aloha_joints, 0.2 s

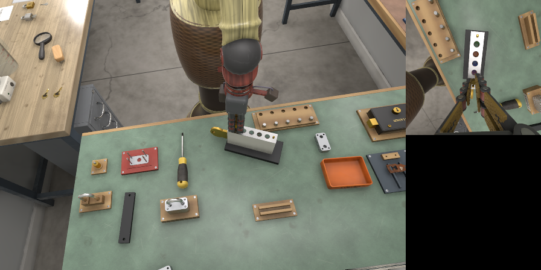R joints 3 21 22 110 0 27 107, 524 -27 113, 0 0 -100, 94 -35 0, 9. Torso joints 347. Base. Camera 902 -130 753, -50 0 -87, 15 98 -9
[0.056, 0.362, 0.392, 1.914, -0.001, 0.467, 1.875, 0.07, 0.347, 0.000, 0.000, 0.000]

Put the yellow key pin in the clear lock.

[0.054, 0.362, 0.391, 1.913, -0.002, 0.470, 1.879, 0.14, 0.347, 0.000, 0.000, 0.000]
